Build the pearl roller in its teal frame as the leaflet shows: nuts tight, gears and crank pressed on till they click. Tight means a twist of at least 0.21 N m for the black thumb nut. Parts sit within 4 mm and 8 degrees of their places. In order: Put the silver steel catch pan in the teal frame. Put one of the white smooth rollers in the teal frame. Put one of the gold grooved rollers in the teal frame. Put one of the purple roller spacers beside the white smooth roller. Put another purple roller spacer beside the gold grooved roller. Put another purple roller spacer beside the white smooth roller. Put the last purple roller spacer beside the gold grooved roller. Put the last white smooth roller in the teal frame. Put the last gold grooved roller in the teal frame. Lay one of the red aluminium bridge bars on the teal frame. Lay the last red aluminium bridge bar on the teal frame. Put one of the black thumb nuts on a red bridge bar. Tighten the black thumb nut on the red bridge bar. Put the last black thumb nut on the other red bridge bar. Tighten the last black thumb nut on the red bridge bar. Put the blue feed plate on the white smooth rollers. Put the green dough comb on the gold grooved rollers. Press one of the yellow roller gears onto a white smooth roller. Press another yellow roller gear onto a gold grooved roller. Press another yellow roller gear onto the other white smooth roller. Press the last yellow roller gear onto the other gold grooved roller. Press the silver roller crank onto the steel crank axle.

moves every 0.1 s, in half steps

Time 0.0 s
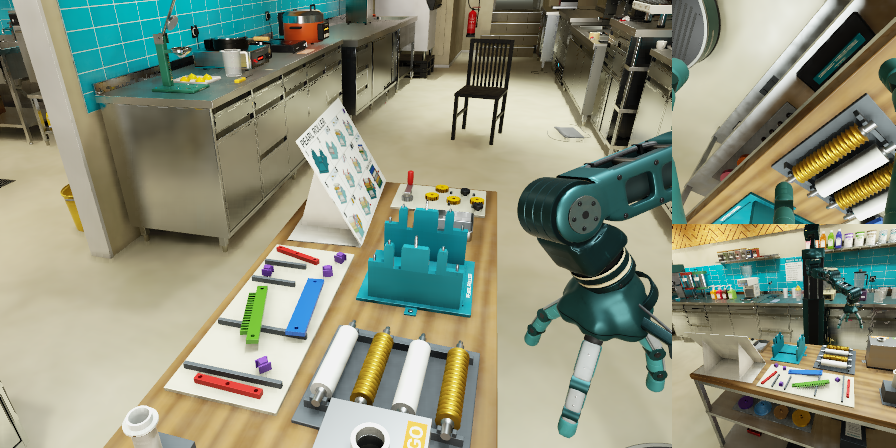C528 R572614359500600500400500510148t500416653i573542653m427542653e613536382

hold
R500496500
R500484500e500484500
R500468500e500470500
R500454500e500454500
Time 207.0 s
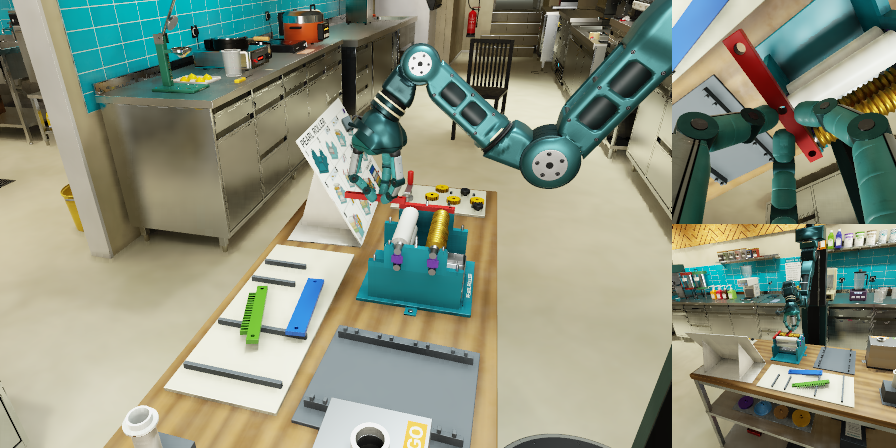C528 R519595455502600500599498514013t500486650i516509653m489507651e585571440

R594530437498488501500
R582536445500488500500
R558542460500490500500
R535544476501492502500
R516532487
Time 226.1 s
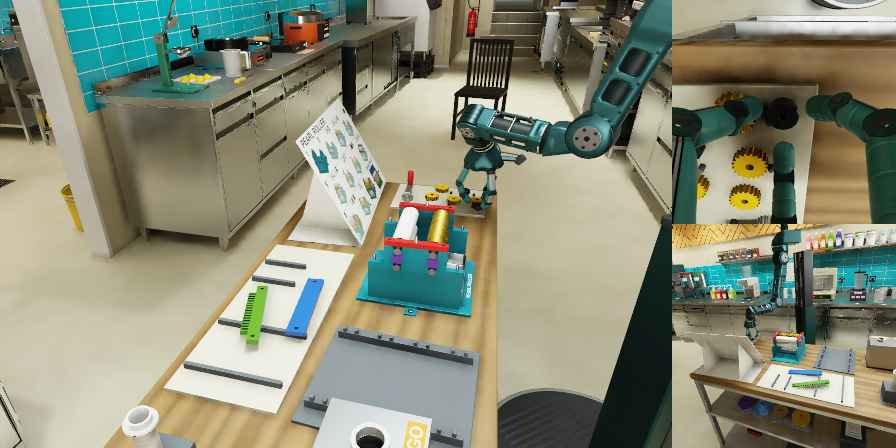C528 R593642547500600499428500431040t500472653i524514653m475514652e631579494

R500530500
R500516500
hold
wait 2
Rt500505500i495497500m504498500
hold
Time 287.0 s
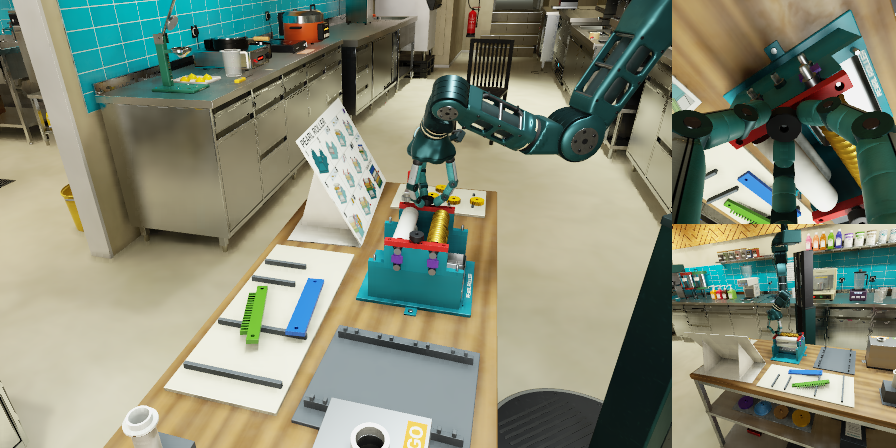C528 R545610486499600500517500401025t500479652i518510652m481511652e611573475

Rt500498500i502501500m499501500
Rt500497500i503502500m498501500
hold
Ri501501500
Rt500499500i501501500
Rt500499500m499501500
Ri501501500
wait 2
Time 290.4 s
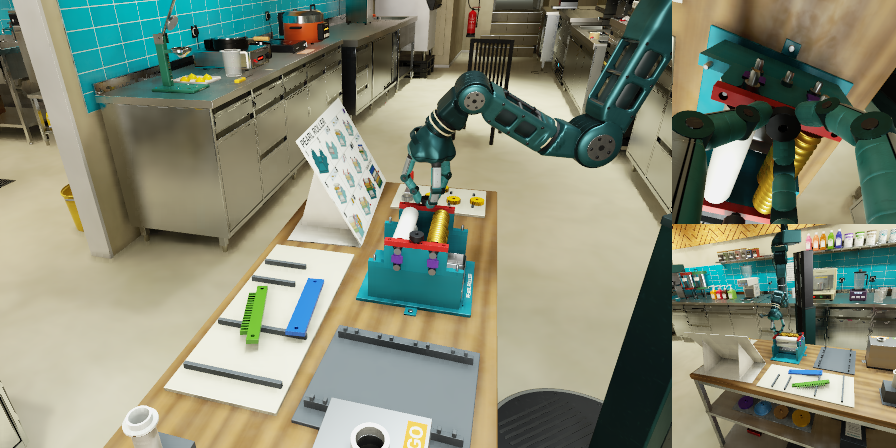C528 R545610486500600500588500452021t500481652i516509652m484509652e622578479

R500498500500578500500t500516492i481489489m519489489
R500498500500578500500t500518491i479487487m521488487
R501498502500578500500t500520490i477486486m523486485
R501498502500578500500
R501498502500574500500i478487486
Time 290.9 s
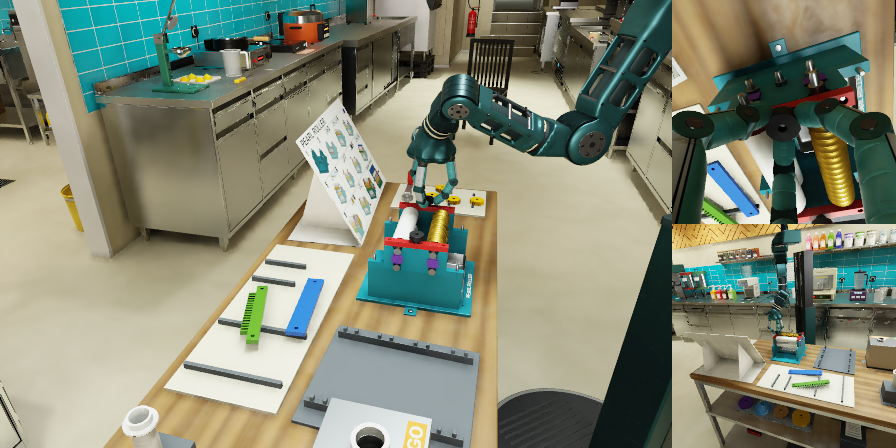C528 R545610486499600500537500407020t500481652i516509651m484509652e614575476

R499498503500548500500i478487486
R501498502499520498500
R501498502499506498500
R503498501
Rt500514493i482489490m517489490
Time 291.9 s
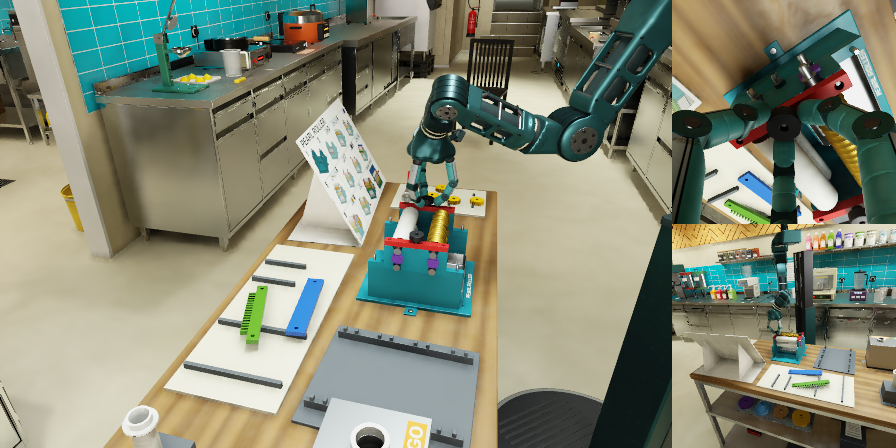C528 R545610486500600500516500401026t500479652i518511652m482511653e611573475

Rt500496499i503502499m498501499
Rm498501499
Rt500498500i502501500
Rm498501500
Rt500500501i501501501
Rm499501501
Rt500499500
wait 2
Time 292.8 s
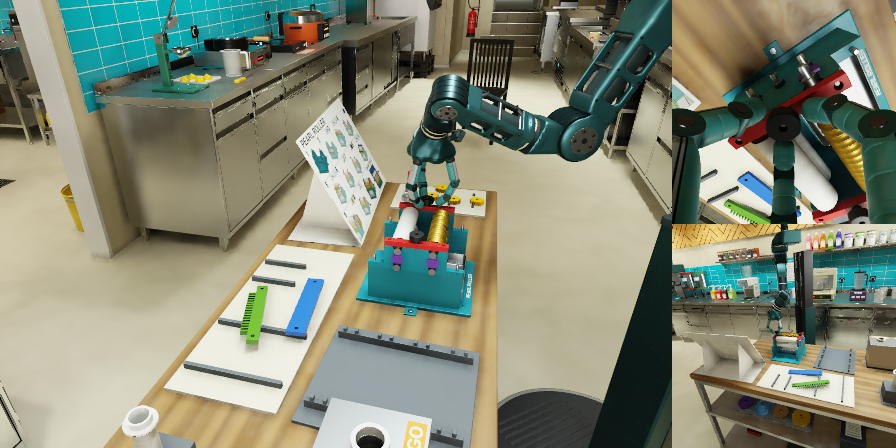C528 R545610486500600500516500401033t500475652i522512652m478513653e611573475

R501476502t500495500i505503500m495503500
R500452509t500489500i510506500m490506500
R497442536499504503500t500485500i513508500m487508500
R495448571498508501500t500489500
R496462602498510501500
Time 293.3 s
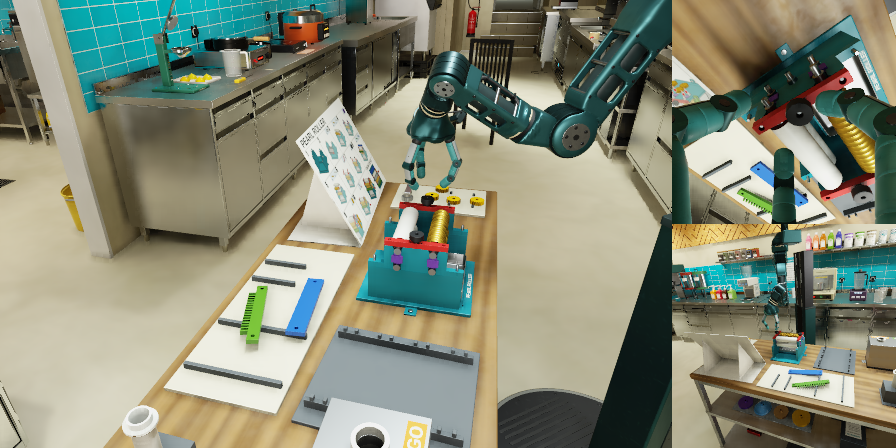C528 R545600493499600499514500401060t500461652i533519653m467519653e607571478

R496476618498510501500
R500486625499510503500
R501490627501508502500
R505494627501508502500
R504496625502508504500
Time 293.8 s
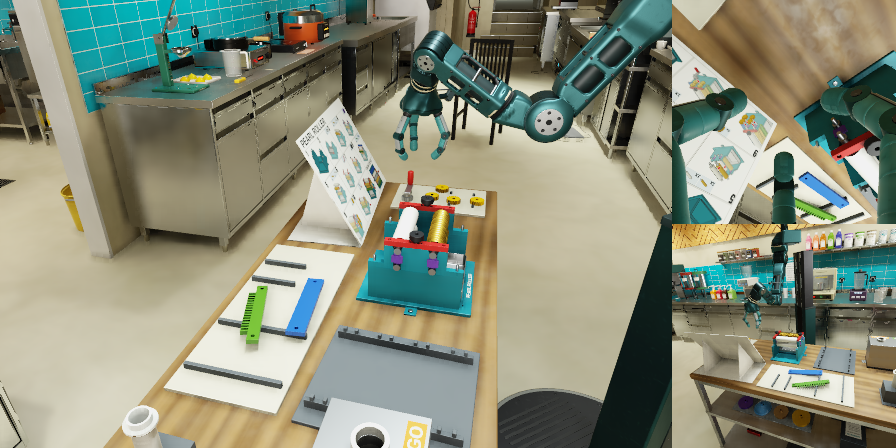C528 R545596525498600498506498400065t500459652i535520653m465520653e603568492

R507498626502508504500
R507496626500508504500
R510496627500508504500
R511496626500508504500
R513496625503508505500
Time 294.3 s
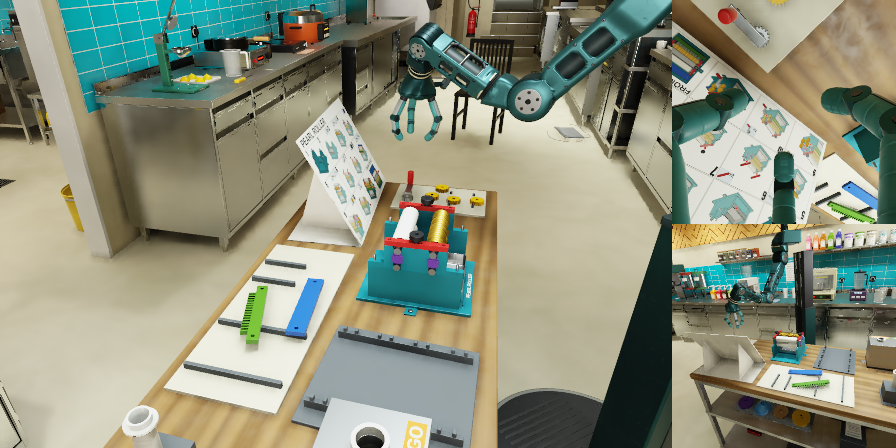C528 R547595558494600498499498400065t500459652i535520653m465520653e602562509

R514494622503506505500
R514494613503506505500
R513494600501506506500
R512496577
R510496556502504504500
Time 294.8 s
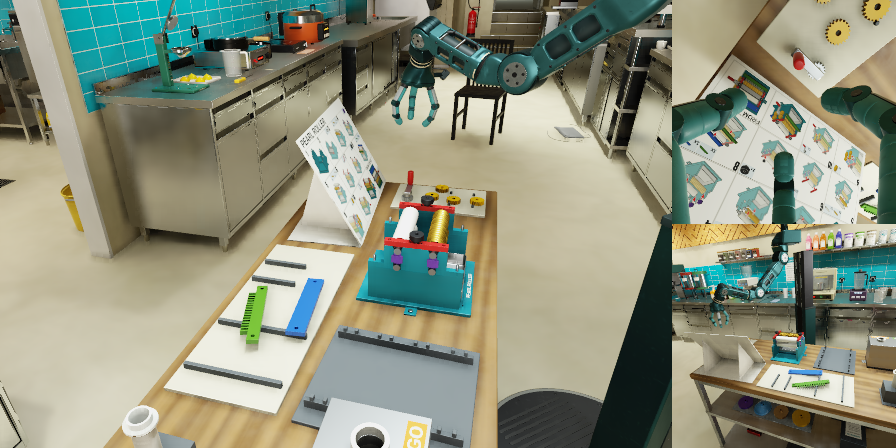C528 R551594586490600498494498400065t500459652i535520653m465520653e601551525

R506496531
hold
hold
hold
hold
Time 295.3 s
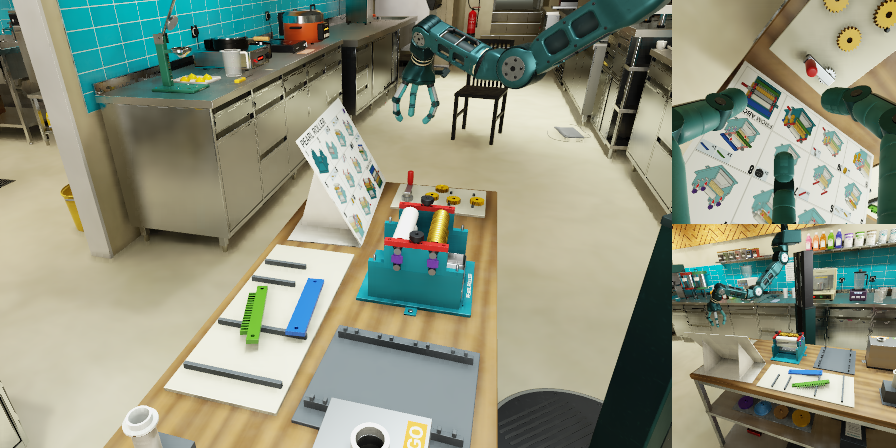C528 R551593590489599499492499400065t500459652i535520653m465520653e601550527

hold
B499500497
B495500487
B489500471
R504498500 B484501456
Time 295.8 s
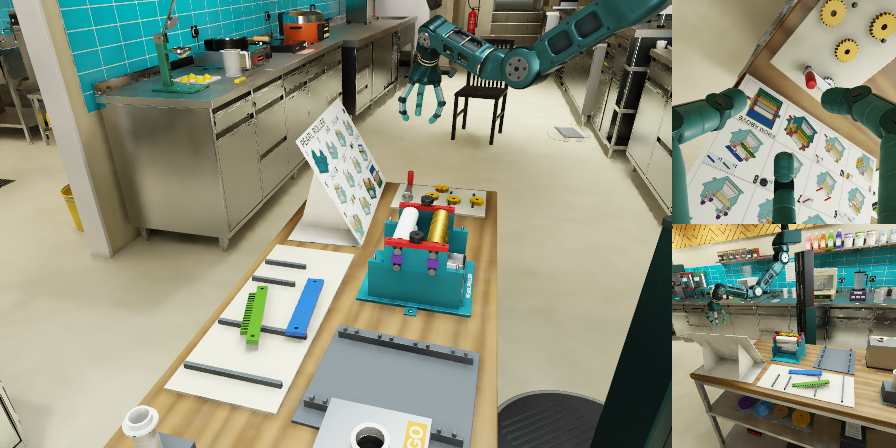C528 R559594593490599500487499401065t500459652i535520653m465520653e605550527

B479501443
B475501434
R503498498 B473502428
R502500499 B472502424
B472502424
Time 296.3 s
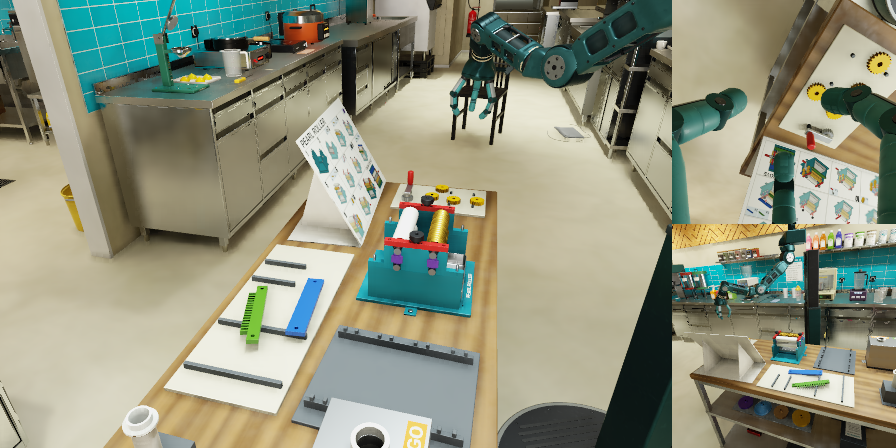C528 R600593600490599503463499407065t500459652i535520653m465520653e626550525

B473502429
B476502435
B479501445
B484501457
R496502502 B489501471
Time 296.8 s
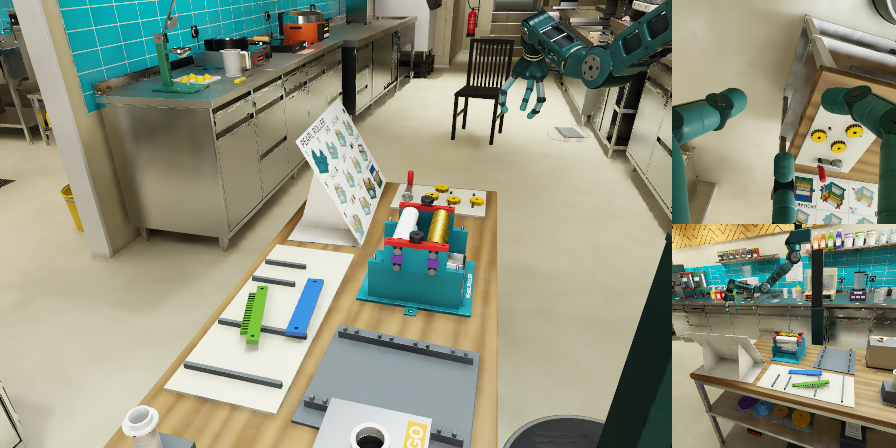C528 R633593598490599505445499417065t500459652i535520653m465520653e645550519

B495500486
R493502503 B495500497
B490500501
B480500501
B470500501
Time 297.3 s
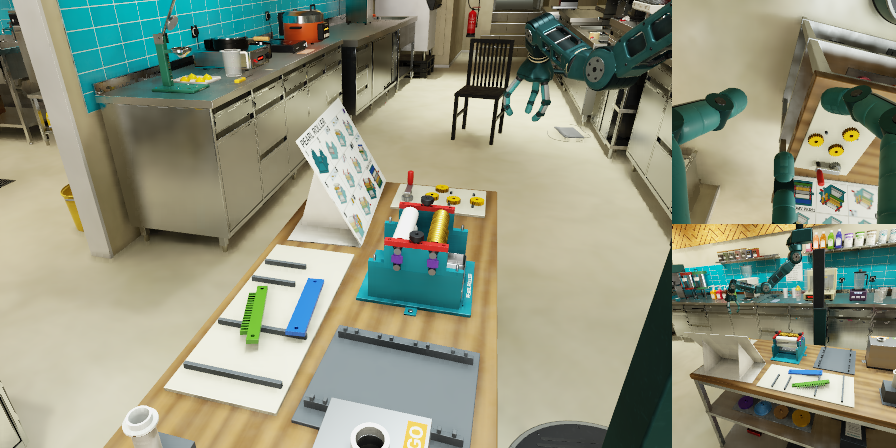C528 R634594594491599504443498418065t500459652i535520653m465520653e646550514

B461500501
B453500501
B446500501
B440500501
B435500501
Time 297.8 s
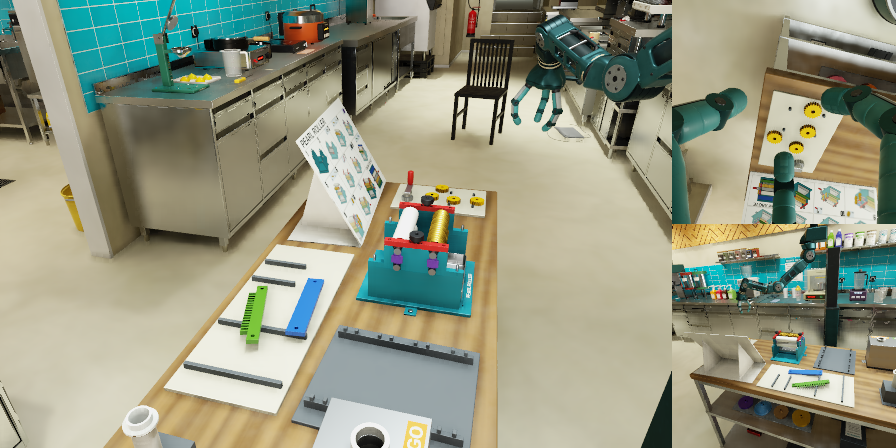C528 R631594569491599505444499417065t500459652i535520653m465520653e643550489

B431500501
B429500500
B427500500
B427500500
B429500501
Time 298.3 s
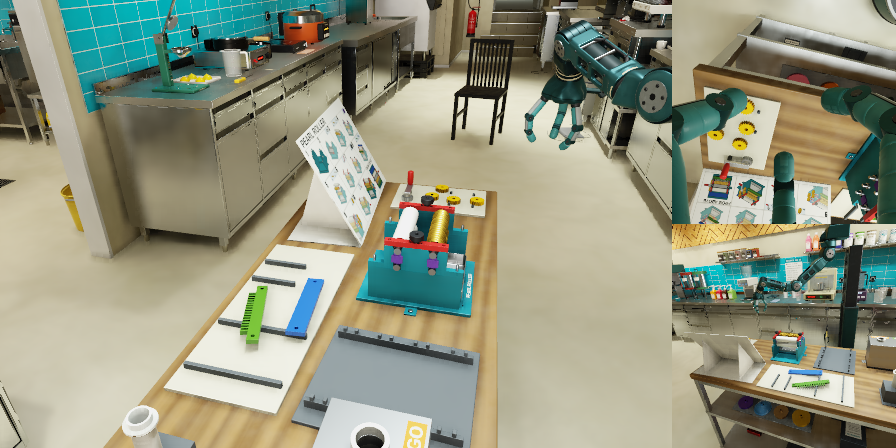C528 R626593528491599505444499417065t500459652i535520653m465520653e639550452

B432500501
B436500501
B441500500
B447500500
B454500500
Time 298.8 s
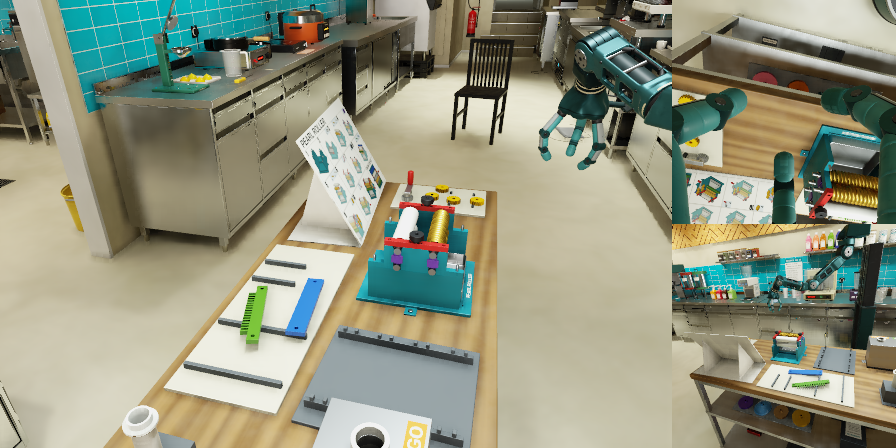C528 R623593497491599505444499417065t500459652i535520653m465520653e635550420

B462500500
B471500500
B480500500
B490500500
hold
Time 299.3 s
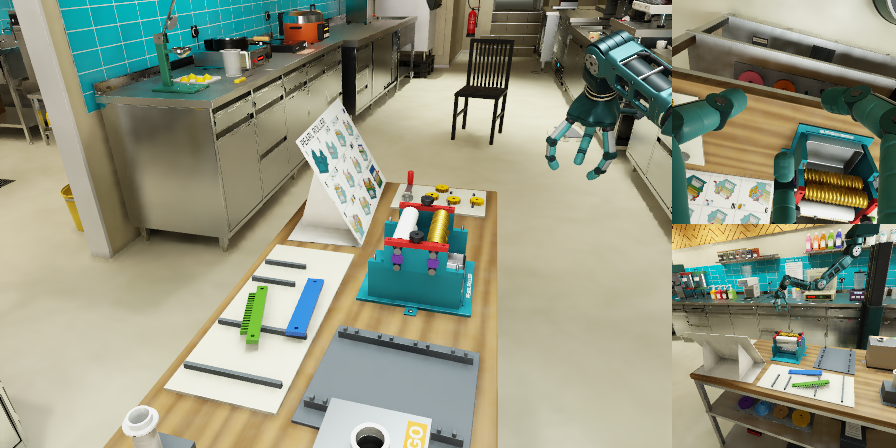C528 R621593485491599505444499417065t500459652i535520653m465520653e634550406

hold
hold
hold
hold
hold
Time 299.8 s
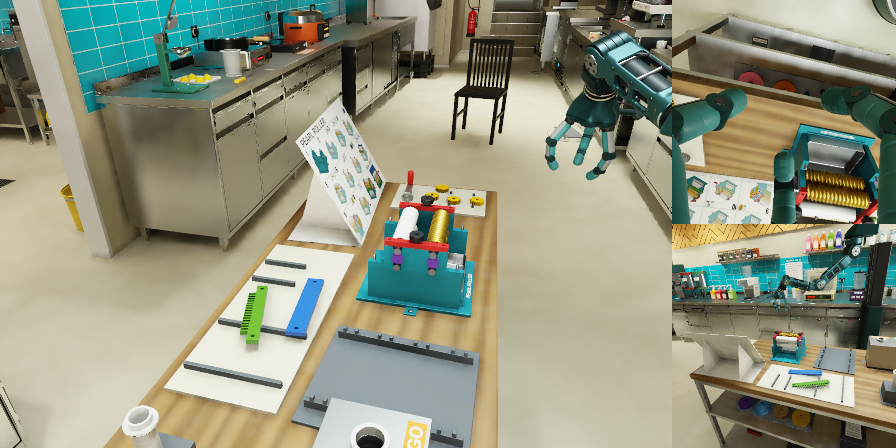C528 R621593486491599505444499417065t500459652i535520653m465520653e634550406

hold
hold
hold
B501500503
B504500510
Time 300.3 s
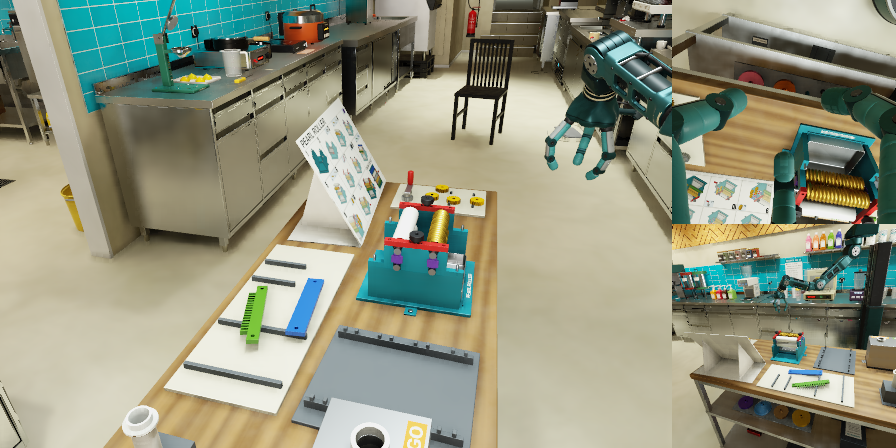C528 R621593486491599505444499417065t500459652i535520653m465520653e634550406

B508500521
B513500532
R496502502 B517501542
B521501551
R496502502 B524501558
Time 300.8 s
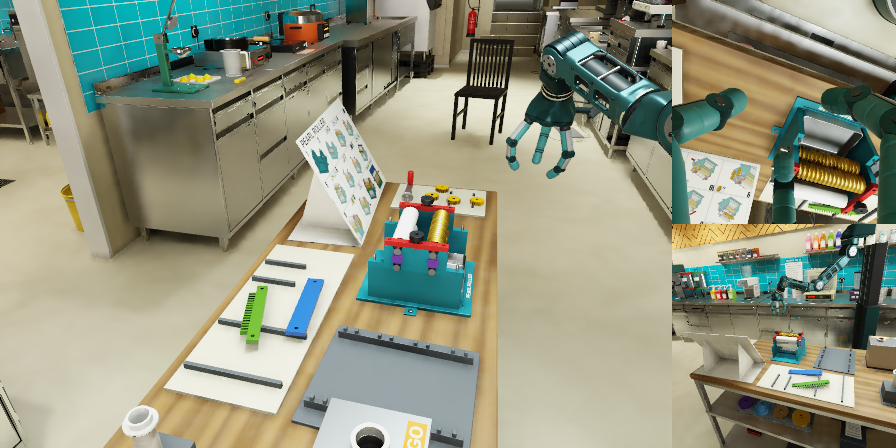C528 R598593489490599503457499410065t500459652i535520653m465520653e623550411

B527502565
R497500500 B529502572
B531502577
B532502579
B533503583
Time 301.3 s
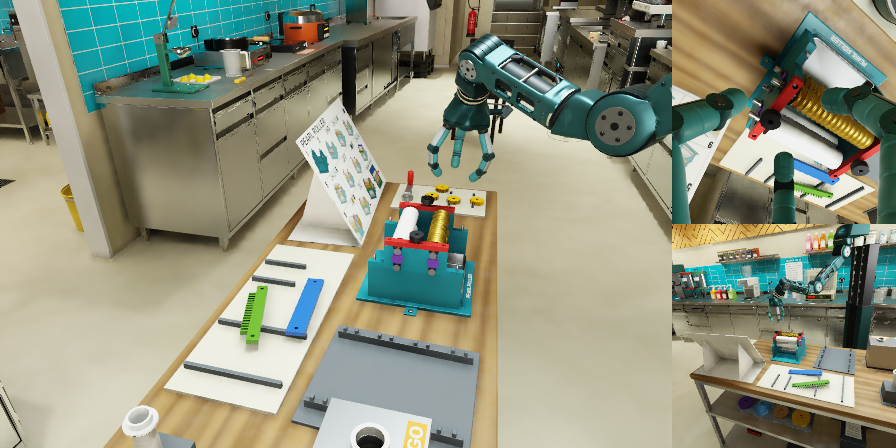C528 R554593484489599500482499402065t500459652i535520653m465520653e600550416

B534503584
B534503582
B533503579
B531502576
B529502571
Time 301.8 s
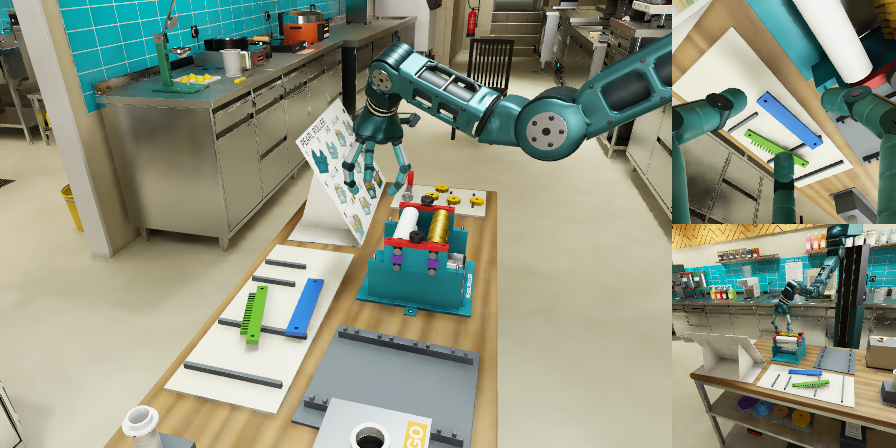C528 R510594467490599497512499401065t500459652i535520653m465520653e574550415

B527502566
B524502560
B521501550
B517501541
R504498501 B513501533
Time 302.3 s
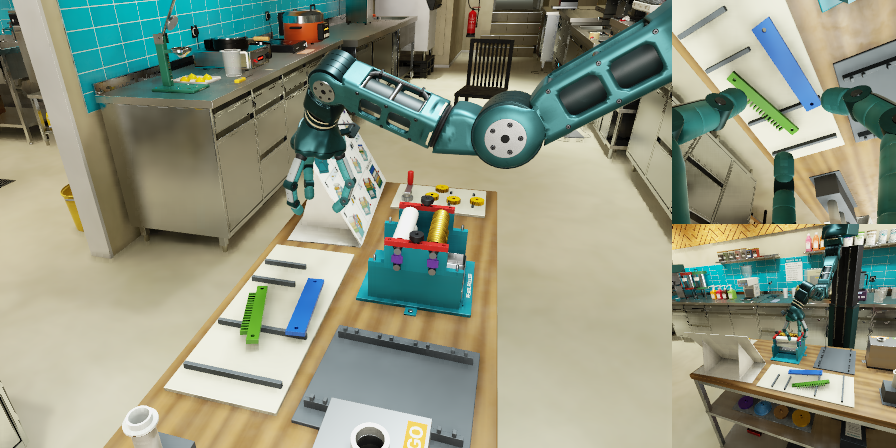C528 R485594449491599496530499405065t500459652i535520653m465520653e556550410

B509501523
B504501512
R504498502
hold
hold
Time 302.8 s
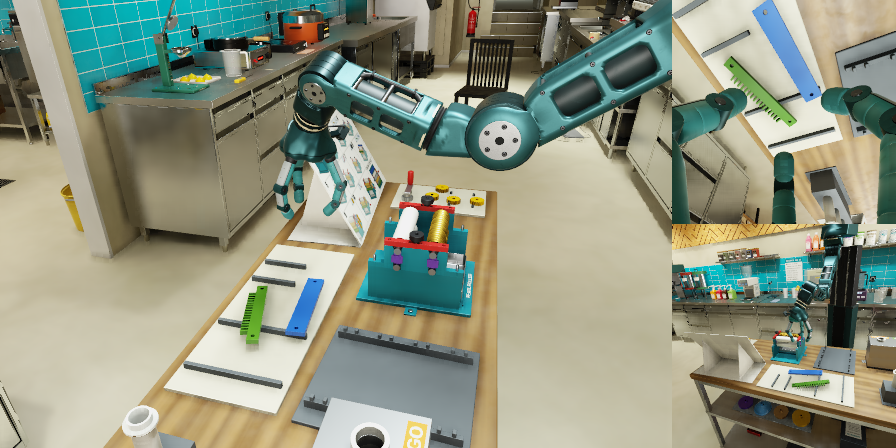C528 R482593446491599495533499406065t500459652i535520653m465520653e553550409

hold
R498502500
hold
hold
hold
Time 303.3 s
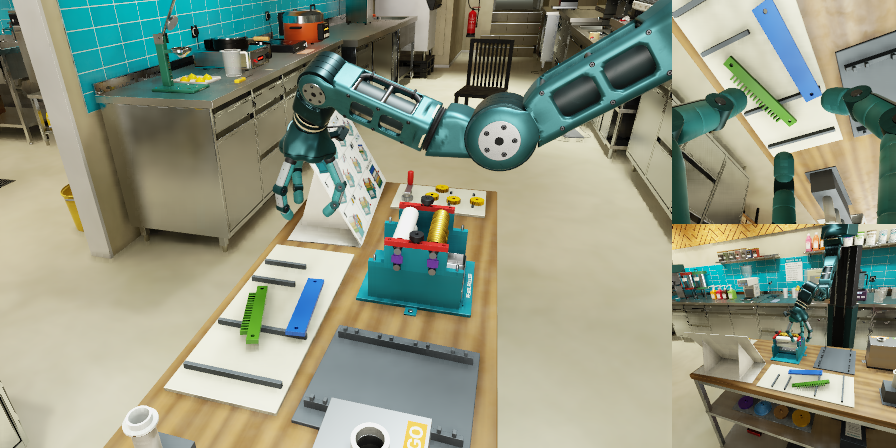C528 R482593446491599495533499406065t500459652i535520653m465520653e553550409

R489500489 B500500500
R478500480500498500500
R481500483
hold
hold
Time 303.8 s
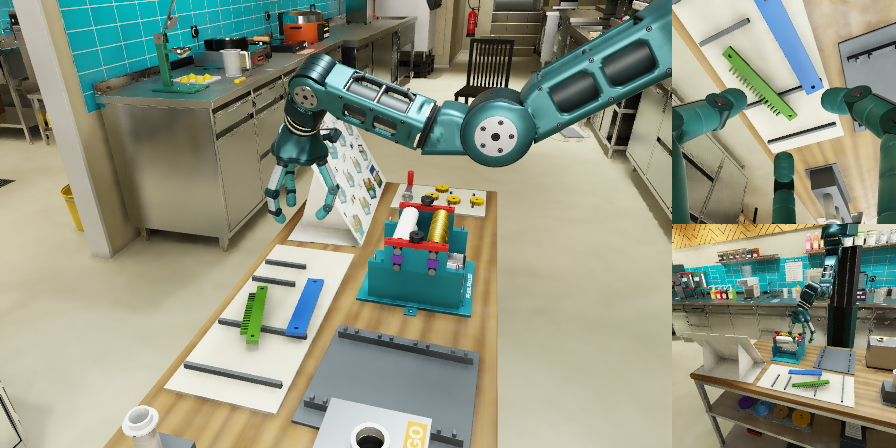C528 R478594443491599495534499406065t500459652i535520653m465520653e551548407

R502498500
R502500500
R502508500e502508500
R500520500e502520500
R500534500e500534500
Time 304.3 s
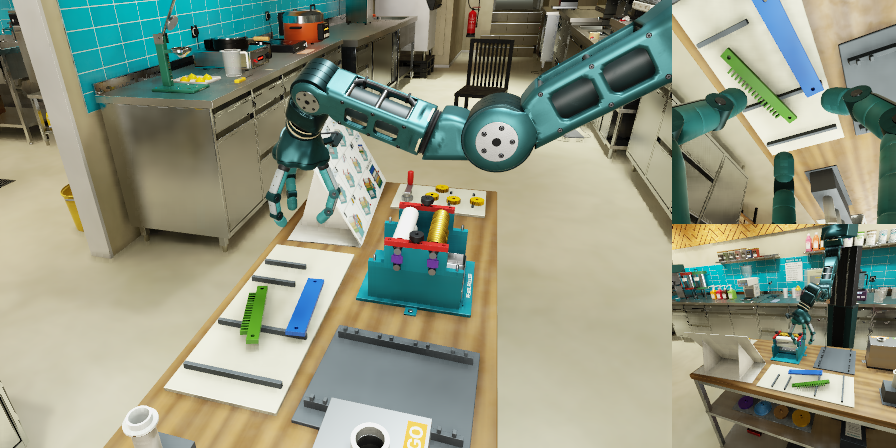C528 R479596443491599495534499406065t500459652i535520653m465520653e551550407

R498544500e500542500
R500554500e502548500
R500552500e502548500
R500550500e502548500
R500548500e502546500
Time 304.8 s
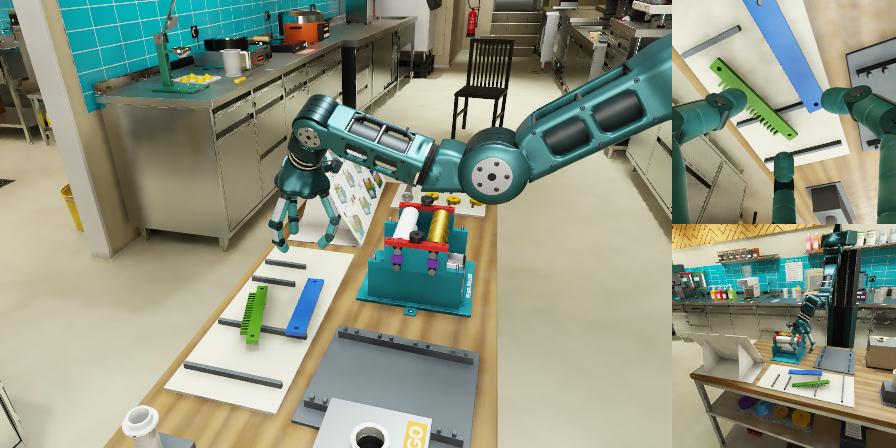C528 R479610443491599495534499406065t500459652i535520653m465520653e552562407

R500542500e502544500
R500542500e502544500
R500542500e500544500
R500544500e500544500
R500544500e500544500
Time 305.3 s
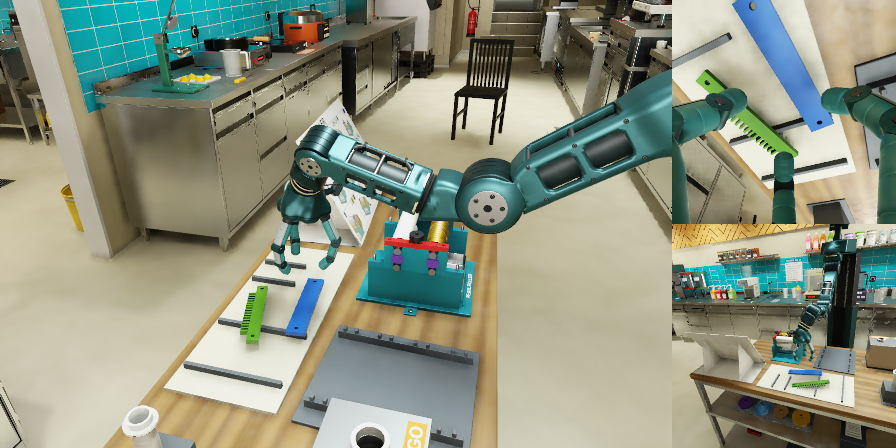C528 R479621443491599495534499406065t500459652i535520653m465520653e552573407

R500542500e500544500
R500540500e500544500
R500532500e500544502
R500522500e500532502
hold
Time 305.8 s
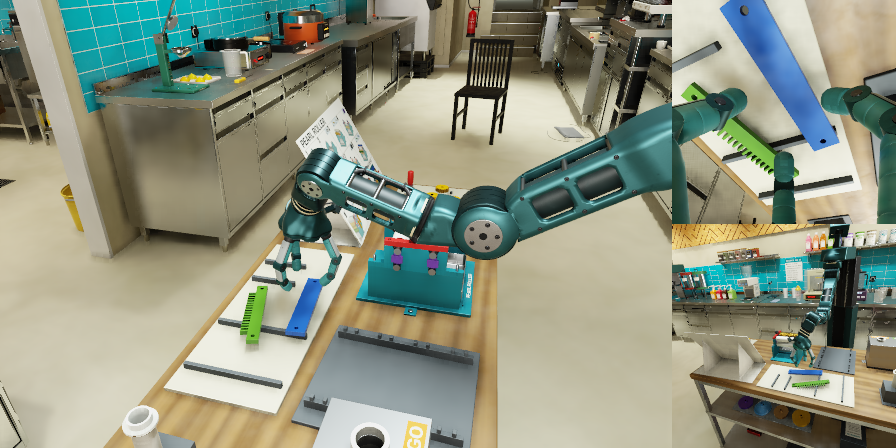C528 R479630443491599495534499406065t500459652i535520653m465520653e551584407

hold
hold
hold
R500524498
R496546496
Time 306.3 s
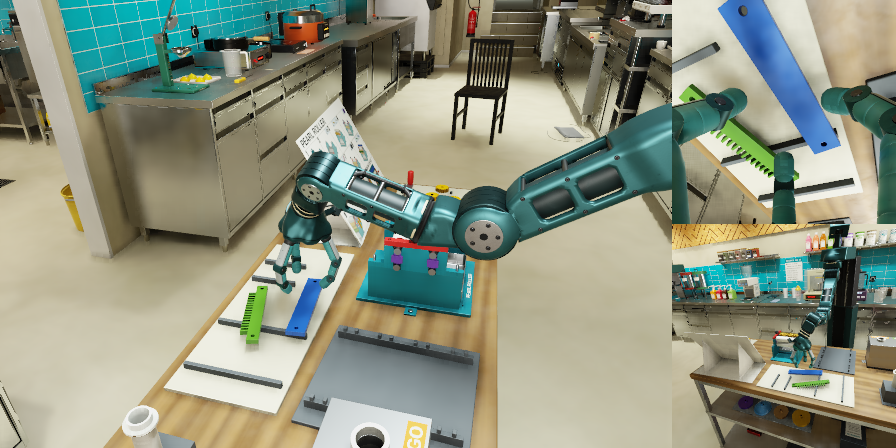C528 R479632443491599495534499406065t500459652i535520653m465520653e551584407

R496560496
R494560496
R496550496
R496534498
R498518500
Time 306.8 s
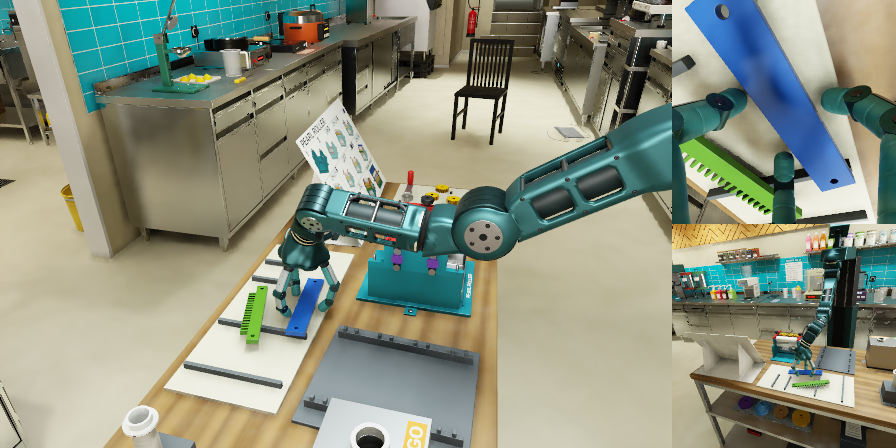C528 R477644442491599495534499406065t500459652i535520652m465520653e551584407

hold
hold
R500504498498498500500
hold
R500504500
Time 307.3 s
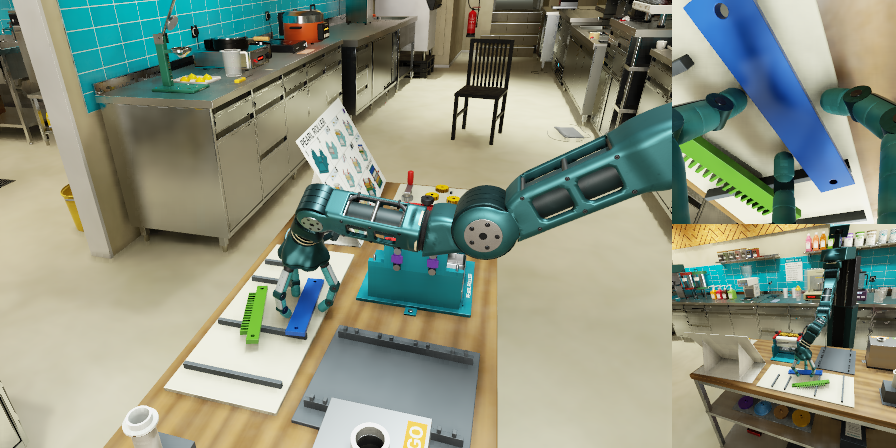C528 R477644442491599494535498406064t500459652i535520652m465520653e551584407

R500504500t500503500i498499501m503498500
Rt500508500i493496501m508496500
Rt500512500i490494500m511494500
Rt500502499i496498499m503498499
Rt500506498i492495497m508495497
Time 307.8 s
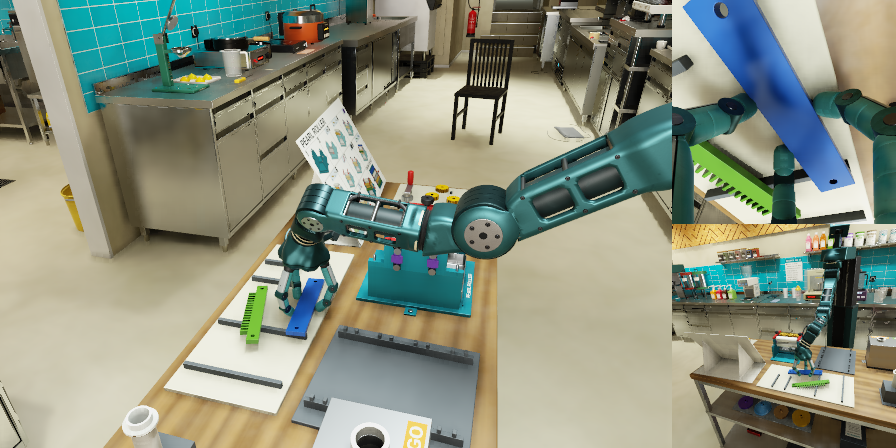C528 R478644442491599494535498406050t500467652i530517652m472516652e551584407

Rt500508497i487493495m511494495
Rt500510498m512493496
Rt500507498i487492496
Rt500506498
hold
hold
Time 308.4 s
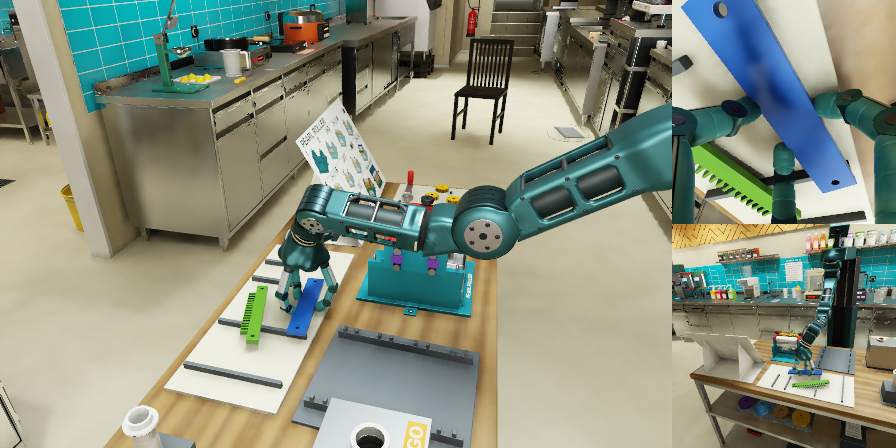C528 R477645442491599494535498406043t500472651i529517651m476514651e551584407

R502478502
R507454507502502500500
R522432522502504498500
R543424537502506496500
R562422553502506494500
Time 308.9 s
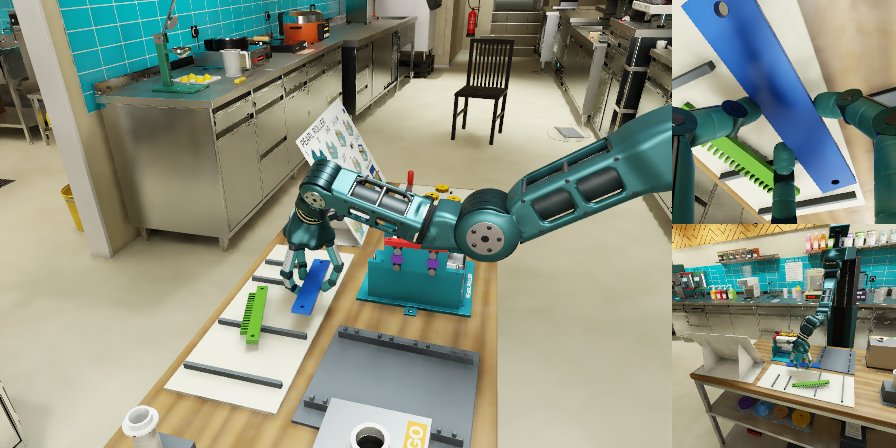C528 R482633446492600496533499405043t500472651i530517652m476514651e553586408

R573424562501506492500
R581428566501508492500
R585428563501508492500
R591432559502506494500
R593434555502506494500
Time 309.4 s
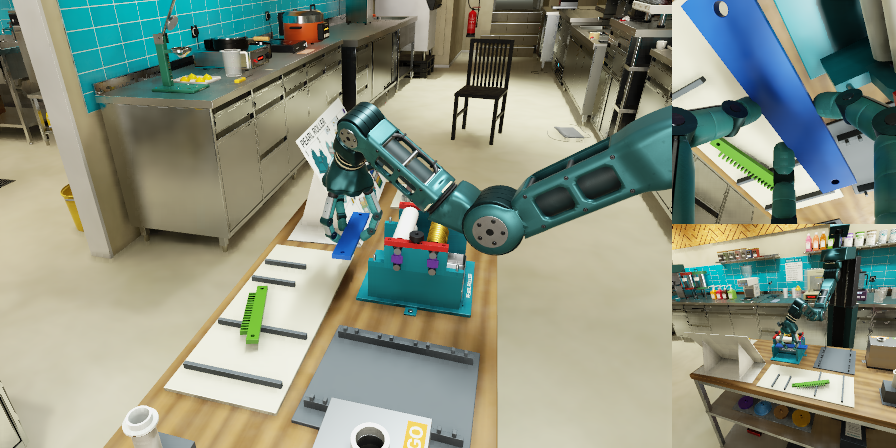C528 R503614462497600498527499404043t500472651i530517652m476514651e559588417

R590446545502506494500
R581458538502506494500
R569480529502504494500
R552498520
R529504508
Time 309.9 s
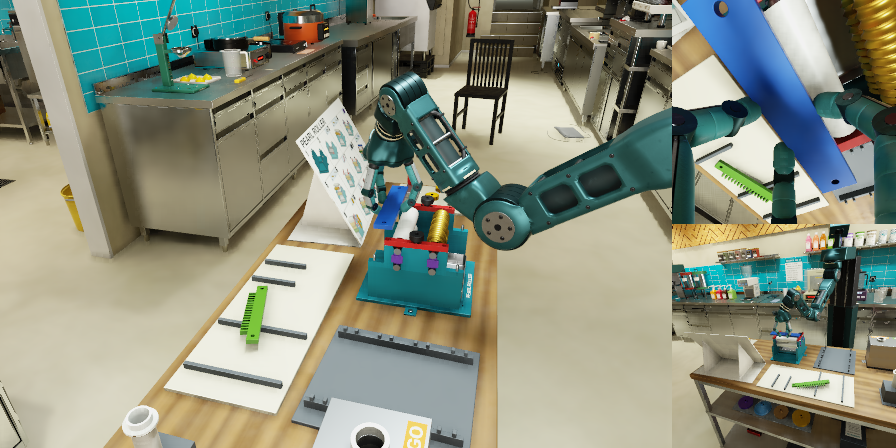C528 R523606471500600499523499403043t500472651i530517652m476514651e566590423

R510502503
R500500500
hold
R498500500500500498500
R500500500500500494500
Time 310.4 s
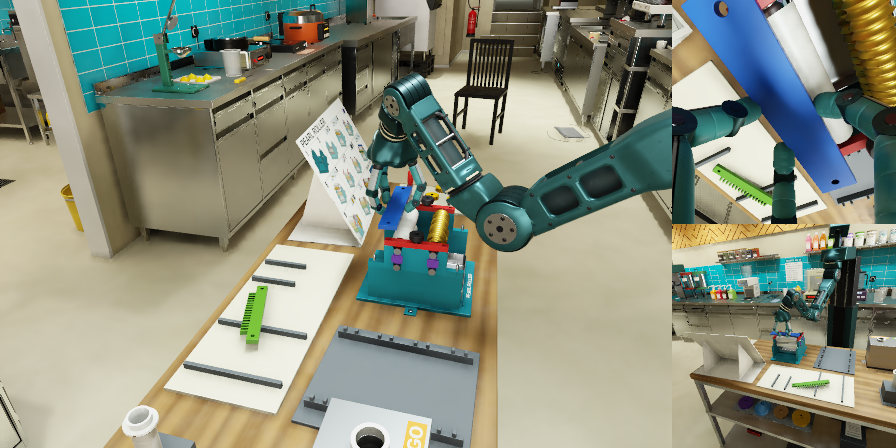C528 R524606471501600499523499403043t500472651i530517652m476514651e567591423

R500502500497500490500
R498508500497500492500
R498510500
R500512500
R500512500
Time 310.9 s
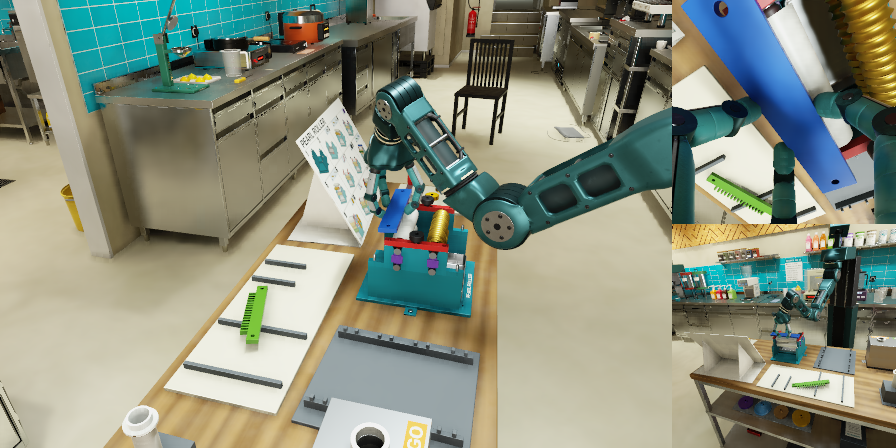C528 R524608471506600498523497403043t500472651i530517652m476514651e566590423

R500512500
R500510500
R500512500
R500512500
R502508500
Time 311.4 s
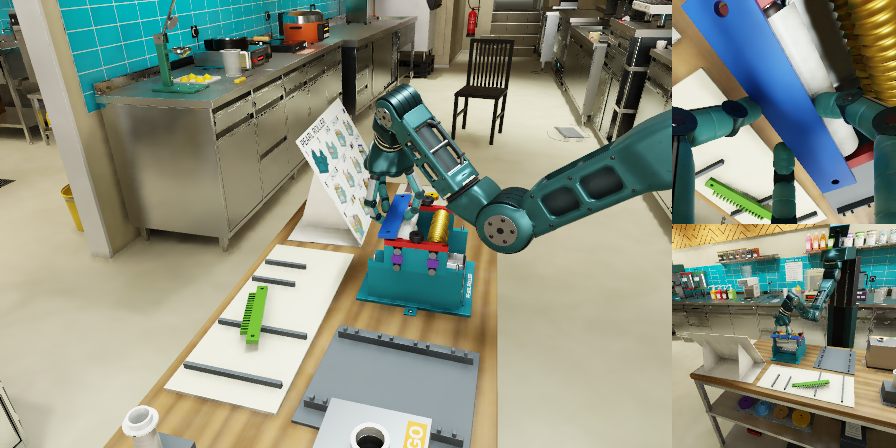C528 R524611471506600498523497403043t500472651i530517652m476514651e567591422

R502504500
hold
hold
Rt500503499i488493497m506496498
Rt500498501i495497499m500500499
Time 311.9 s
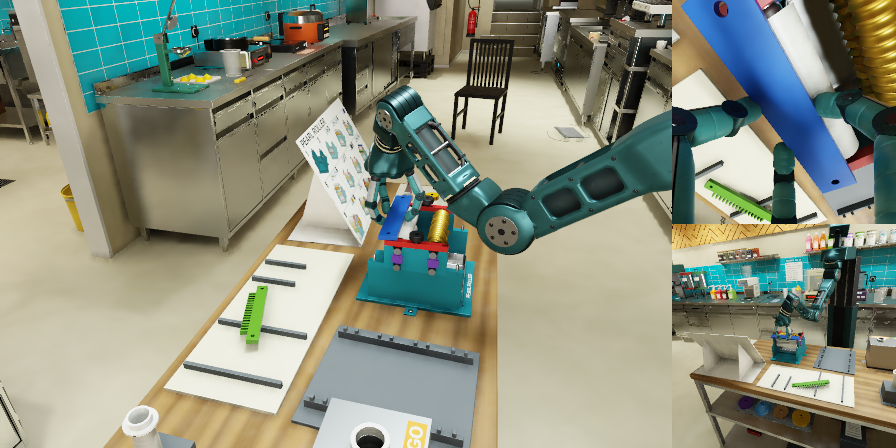C528 R524612471506600498523497403043t500472651i530517652m476514651e567592422

Rt500491501i502501500m492504501
Rt500489502i504502501m490506502
Rt500489501i505503501m490506502
Rt500494501
Rt500499500i502501500m498501500
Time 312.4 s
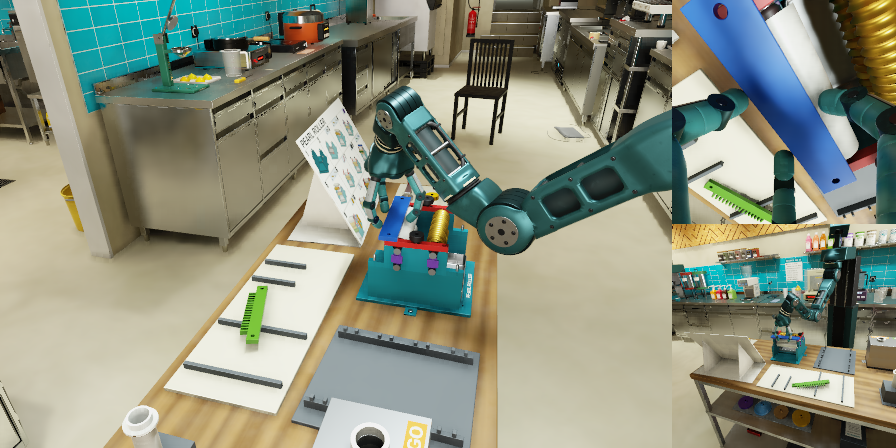C528 R524612471506600498523497403063t500460653i534520653m466520653e567592422

hold
R500486498
R500460500
R498454500
R500472500
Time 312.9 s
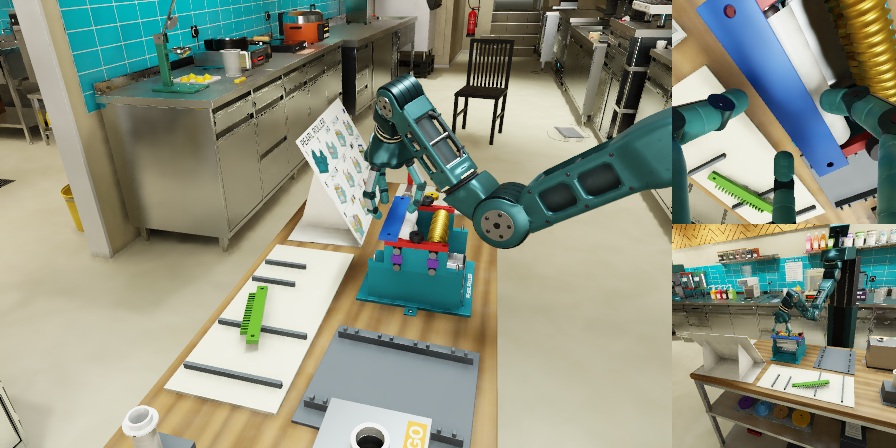C528 R524606471506600498523497403063t500460653i534520653m466520653e565589424

hold
R500500500
hold
R498494500506500494500t500506500i495497500m505497500
R494482500517498485500t500511500i490494500m510494500
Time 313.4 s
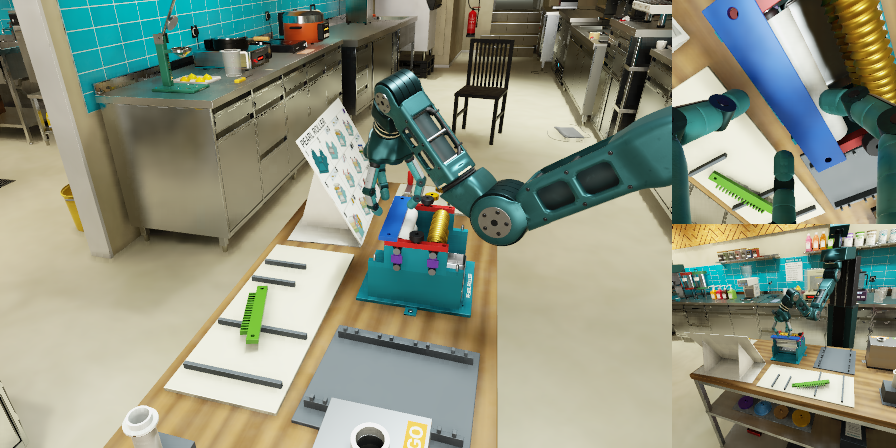C528 R524604471509600501523499403058t500463653i533519653m467519653e564588423

R488470499530496476500t500512500i489494500m511494500
R484466499539496467500t500512500i489494500m511494500
R482464499549494458500t500503499i496498499m503498499
R480466502554492452500t500506498i492495497m508496497
R480466502558492447500t500503500i497498500m503498500
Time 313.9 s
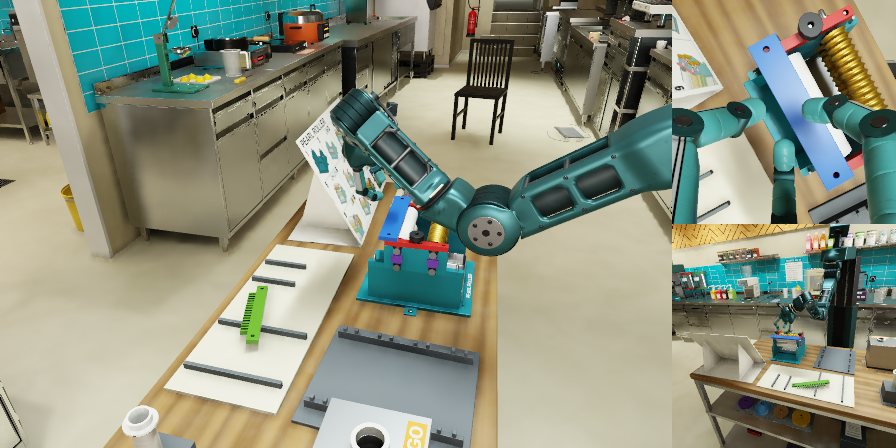C528 R520595473541582539532527409030t500476651i520512651m480512651e555586413

R482468501560492447500t500504500i496498499m504498499
R486470501556490451500t500505499i494496498m506496498
R488474501551490456500t500499500i499500500m500500501
R492478501543492462500t500503499i496498499m503498499
R494484500534494471500t500498501i504502502m497502502
